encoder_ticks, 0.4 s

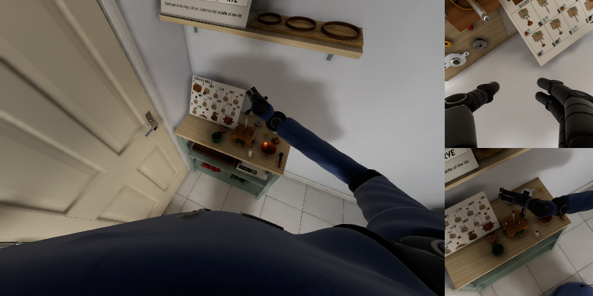R joints 37 35 -58 116 8 -79 14, 853 -110 316, 83 -6 -55, 44 68 59, 73, tips 0 -50 177, 15 45 178, -15 45 178. Torso joints 930. Base. Camera 124 2 930, 51 7 -86, 13 -99 0
2464,2446,1392,3367,2137,1148,2202,73,0,-50,177,15,45,178,-15,45,178,930,0,0,2048

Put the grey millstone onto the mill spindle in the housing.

2384,2311,1627,3286,1767,1050,1850,72,0,-48,177,15,47,178,-15,47,178,930,0,0,2048
